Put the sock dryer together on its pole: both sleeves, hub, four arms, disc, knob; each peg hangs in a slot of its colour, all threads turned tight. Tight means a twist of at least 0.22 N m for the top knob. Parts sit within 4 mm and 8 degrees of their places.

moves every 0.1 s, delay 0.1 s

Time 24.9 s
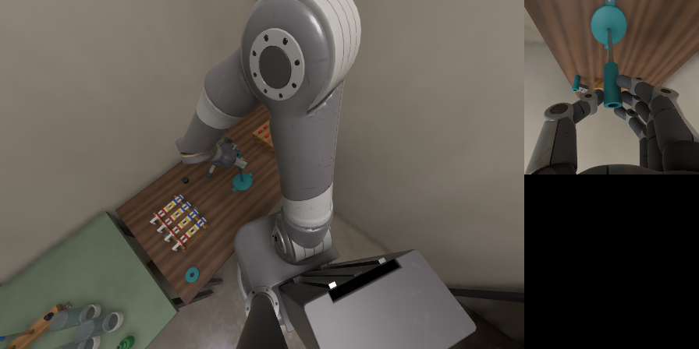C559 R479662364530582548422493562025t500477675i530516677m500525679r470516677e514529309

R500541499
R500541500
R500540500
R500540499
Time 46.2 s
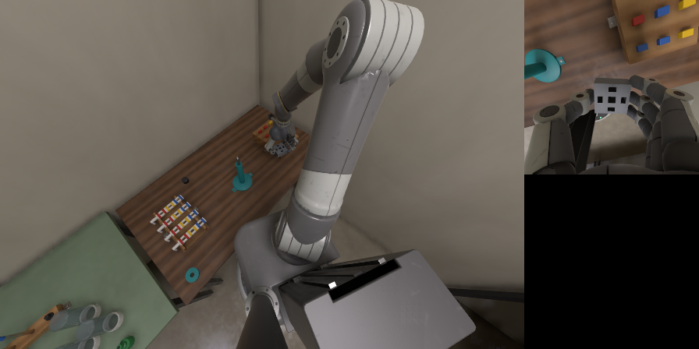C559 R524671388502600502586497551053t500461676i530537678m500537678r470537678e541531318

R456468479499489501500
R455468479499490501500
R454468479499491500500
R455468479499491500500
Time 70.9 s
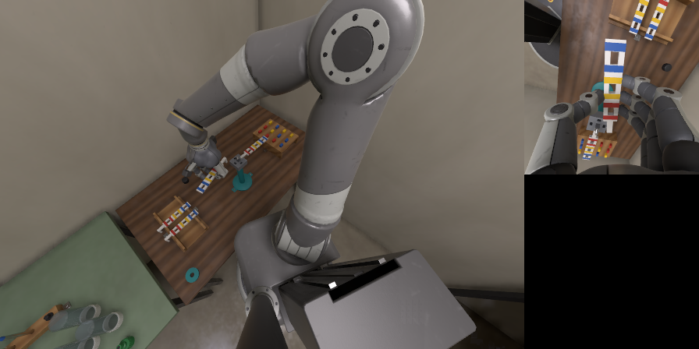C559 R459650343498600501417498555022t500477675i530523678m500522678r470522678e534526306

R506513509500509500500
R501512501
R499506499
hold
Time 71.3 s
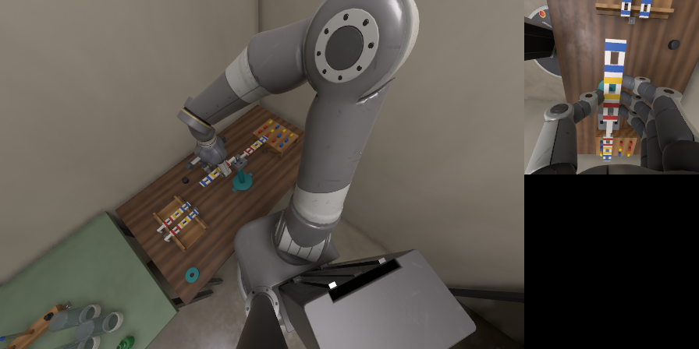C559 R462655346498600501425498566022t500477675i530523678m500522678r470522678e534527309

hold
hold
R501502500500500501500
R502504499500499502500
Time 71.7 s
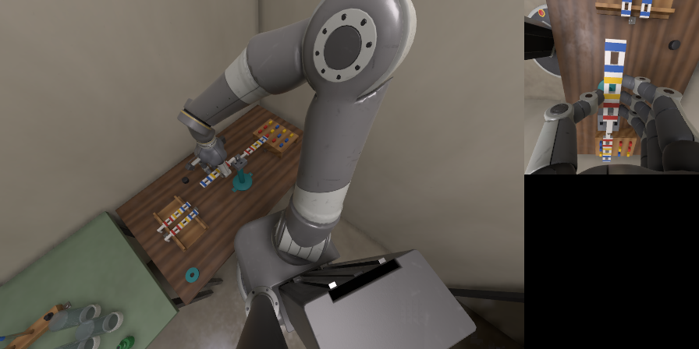C559 R462655346498600501425498566022t500477675i530523678m500522678r470522678e534527309

R502505500
R501505500
R500505500
R500505500
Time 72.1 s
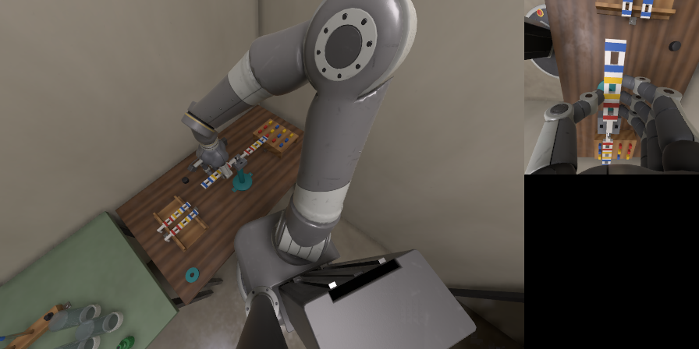C559 R462657346497600501424497565022t500477675i530523678m500522678r470522678e534527310

R500506500
R500508500
R500509500501500500500
R500509500
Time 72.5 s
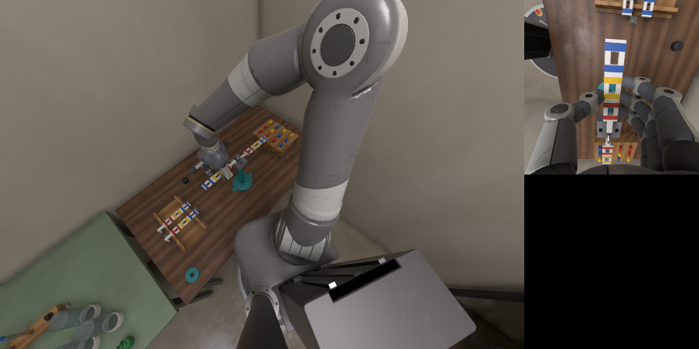C559 R462661346497600502424496565022t500477675i530523678m500522678r470522678e533528313

R500507500
R500504500
R500502500
hold
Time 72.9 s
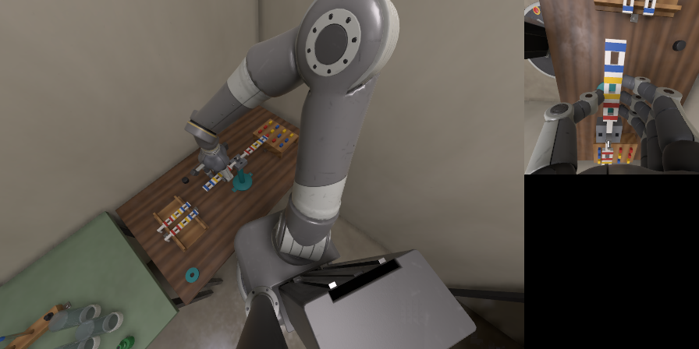C559 R462663346497600502424496565022t500477675i530523678m500522678r470522678e533529315

hold
Rt500514495i500492497m500492497r500492497
Rt500505498i500497499m500497499r500497499
Rt500499500i500501500m500501500r500501500
Rt500498500i500502500m500502500r500502500
Rt500497500i500503500m500503500r500503500
Rt500496500i500504500m500504500r500504500
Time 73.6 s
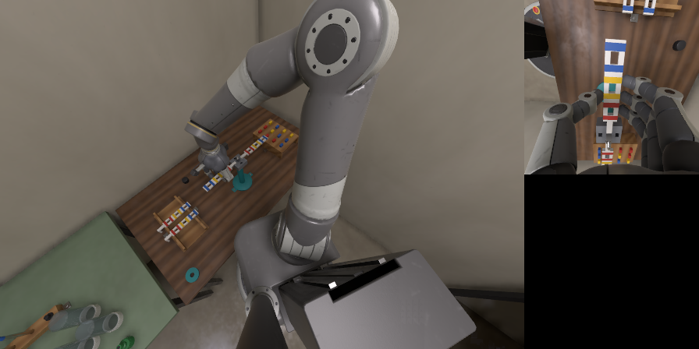C559 R462663346497600502424496565027t500474676i530525679m500525678r470524678e533529315

Rt500495500i500504500m500504500r500504500
hold
hold
hold
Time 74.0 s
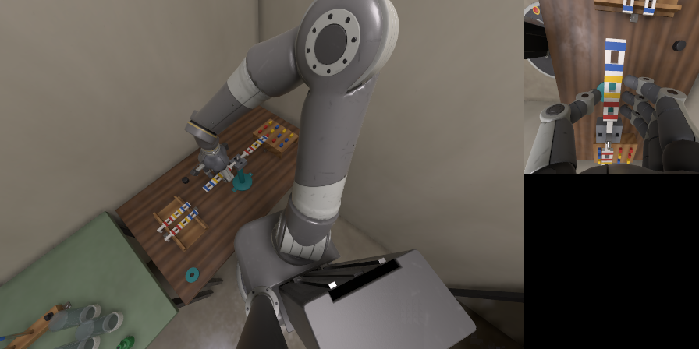C559 R462663346497600502424496565036t500469676i530529679m500529678r470528678e533529315

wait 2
R500489500500500499500
R499478499
R489474494e501494484
R477478488e496498495
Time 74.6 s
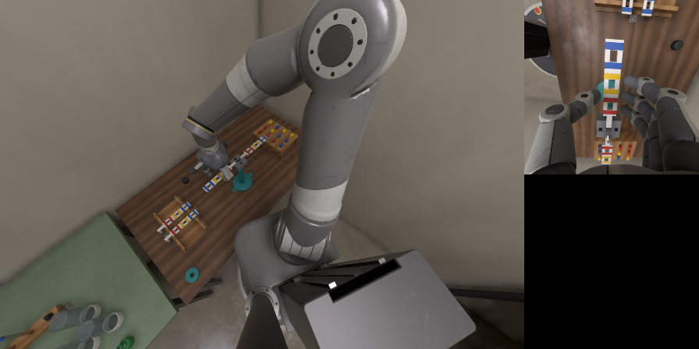C559 R461657345497600502424496565036t500469676i530529679m500529678r470528678e533527309

R467491484e490504512
R462503480e482509523
R460508479e475511525
R458510478e471513523
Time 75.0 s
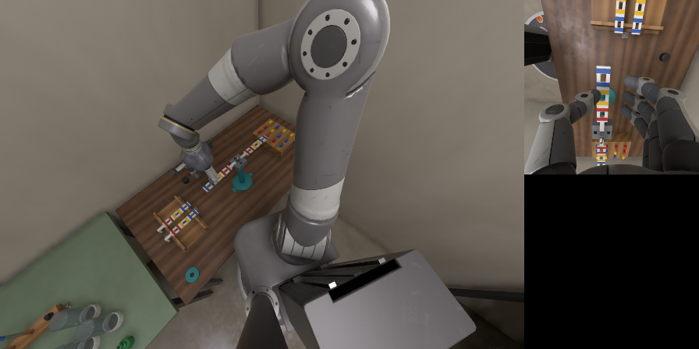C559 R447654338498600502424497565036t500469676i530529679m500529678r470528678e525530316

R457512477
R455514477
R453514476500501501500
R452518475
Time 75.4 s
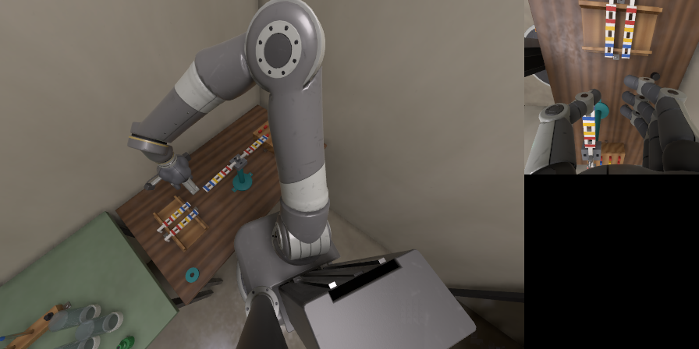C559 R427660327499600502424498565036t500469676i530529679m500529678r470528678e508538325

R452523475500500501500e453526513
R457531477
R463539481500500501500
R473543486
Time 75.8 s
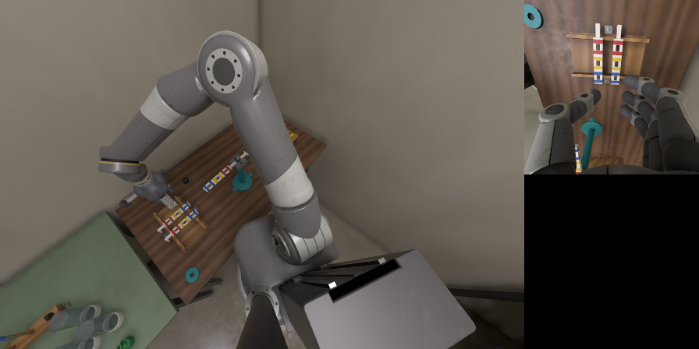C559 R407672317499600501425498566036t500469676i530529679m500529678r470528678e487551329

R483545491500500501500
R492541496
R497536500e486520507
R500527501e492515507
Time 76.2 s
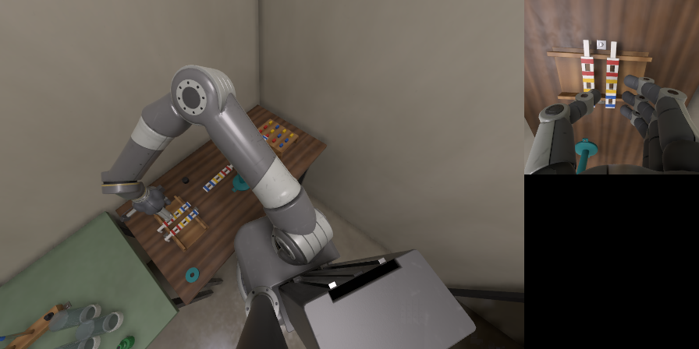C559 R400691313500600501425499566036t500469676i530529679m500529678r470528678e476562331

R501519501
R500509500
R500503500
R501500501
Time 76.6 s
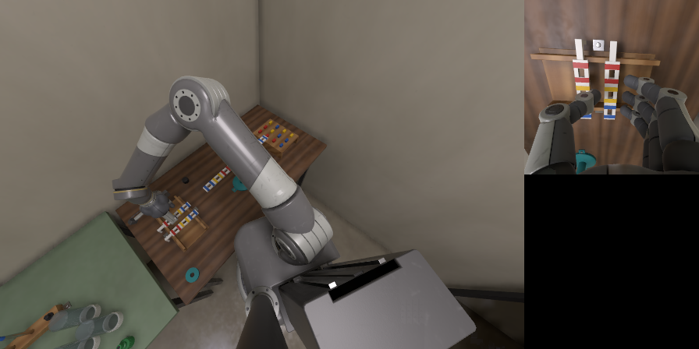C559 R400698313499600501425498566036t500469676i530529679m500529678r470528678e474565332

hold
hold
hold
R500503500
R500507500
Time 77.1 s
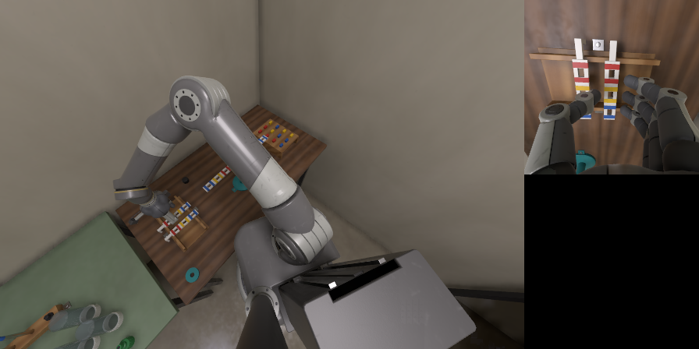C559 R400698314498600501425498566036t500469676i530529679m500529678r470528678e474565332

R500512500500501500500
R500515500
R500515500500500500500
R500512500
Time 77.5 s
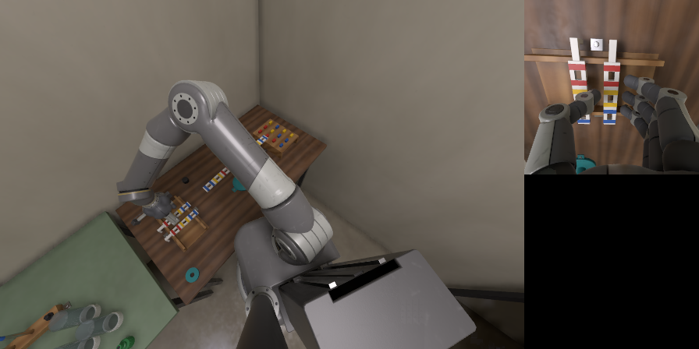C559 R400704314499600501425498566036t500469676i530529679m500529678r470528678e471568333

R501509500
R501506500
R500503500
hold
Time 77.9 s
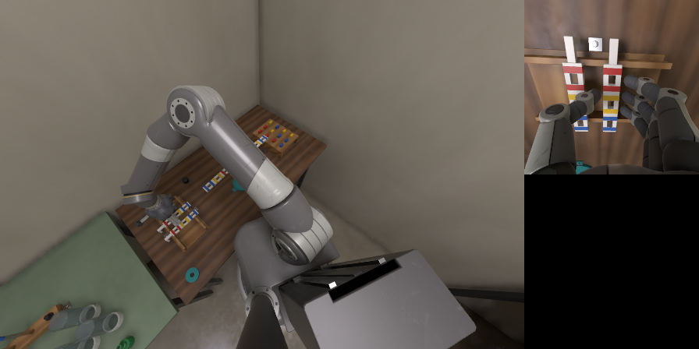C559 R400707314499600501425498566036t500469676i530529679m500529678r470528678e470570333

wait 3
Rt500508500i500494500m500494500r500495500
Rt500510500
Rt500505500i500494500m500494500r500495500
Rt500505500i500494500m500494500r500495500
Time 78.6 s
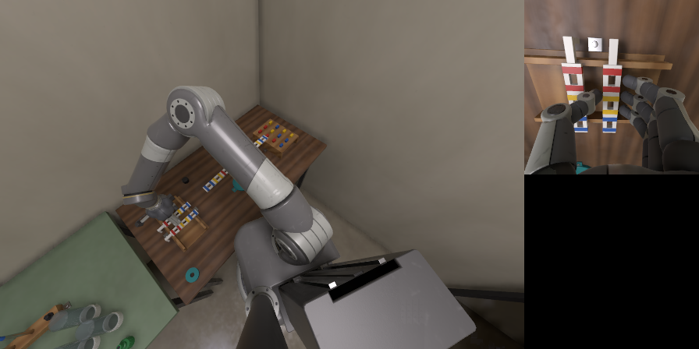C559 R400707314499600501425498566026t500475676i530525679m500524679r470525678e470570333

Rt500503499i500497499m500497499r500498499
Rt500511496i500494498m500495498r500495498
Rt500518493i500492497m500492497r500492497
Rt500520492i500491497m500490497r500491497
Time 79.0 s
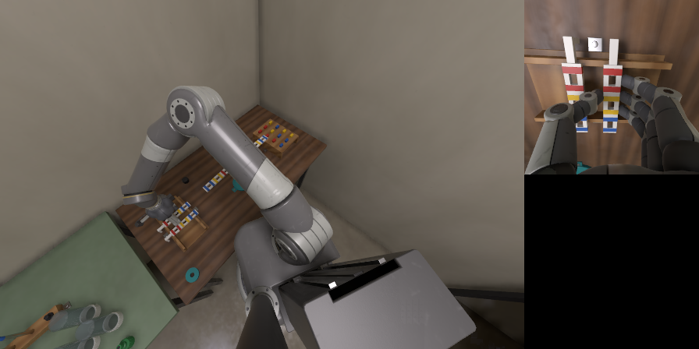C559 R400707314499600501425498566023t500476676i530522678m500523678r470523678e470570333

R500494500i500490496r500490497
R500483500
R501470500500497500500
R502459501500493500500i500490497e519479500
